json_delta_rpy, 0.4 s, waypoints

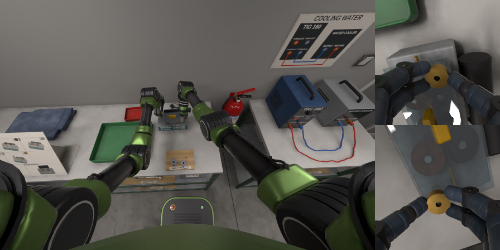R 648 24 959, 8 -2 -100, 97 -22 8, 17, tips 0 -18 144, 12 16 145, -12 15 145. L 697 189 960, -8 2 -100, 96 -26 -8, 17, tips 0 19 145, 12 -16 146, -12 -14 146. Base. Head 0 57. Camera 107 0 1724, 54 0 -84, 0 -100 0

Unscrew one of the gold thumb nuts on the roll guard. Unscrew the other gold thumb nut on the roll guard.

{"right": {"position": {"x": 1.0, "y": 1.1, "z": 2.3}, "rotation": {"roll": -0.1, "pitch": -0.2, "yaw": -18.4}, "grip": 0.18, "thumb": {"thumb_x": 0.0, "thumb_y": -2.8, "thumb_z": 0.2}, "index": {"index_x": 0.0, "index_y": 3.5, "index_z": 0.2}, "middle": {"middle_x": 0.0, "middle_y": 2.7, "middle_z": 0.3}}, "left": {"position": {"x": -1.2, "y": 1.0, "z": 3.1}, "rotation": {"roll": 0.2, "pitch": 0.5, "yaw": -18.4}, "grip": 0.20, "thumb": {"thumb_x": 0.0, "thumb_y": 3.2, "thumb_z": -0.1}, "index": {"index_x": 0.0, "index_y": -4.1, "index_z": -0.2}, "middle": {"middle_x": 0.0, "middle_y": -4.1, "middle_z": -0.2}}, "base": {"forward": 0.0, "left": -0.1, "turn_left": 0.0}, "head": {"pan": -0.1, "tilt": -0.1}}
